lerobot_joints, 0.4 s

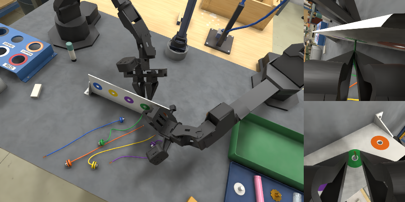R joints 67 17 114 -72 31 145, 340 -64 64, 67 31 -68, 13 85 51, 18. L joints 42 52 57 63 69 10, 391 -55 58, -41 -75 -52, -8 60 -80, 0. Camera 667 -37 565, -55 -1 -84, -23 96 14
{"right_j1.pos": 67.1, "right_j2.pos": 16.9, "right_j3.pos": 113.6, "right_j4.pos": -71.7, "right_j5.pos": 31.2, "right_j6.pos": 144.9, "right_grip.pos": 27, "left_j1.pos": 41.9, "left_j2.pos": 52.2, "left_j3.pos": 57.4, "left_j4.pos": 63.0, "left_j5.pos": 68.7, "left_j6.pos": 9.9, "left_grip.pos": 0}

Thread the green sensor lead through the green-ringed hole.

{"right_j1.pos": 66.4, "right_j2.pos": 18.3, "right_j3.pos": 112.6, "right_j4.pos": -72.6, "right_j5.pos": 30.6, "right_j6.pos": 145.9, "right_grip.pos": 27, "left_j1.pos": 41.9, "left_j2.pos": 52.2, "left_j3.pos": 57.4, "left_j4.pos": 63.0, "left_j5.pos": 68.7, "left_j6.pos": 9.9, "left_grip.pos": 0}
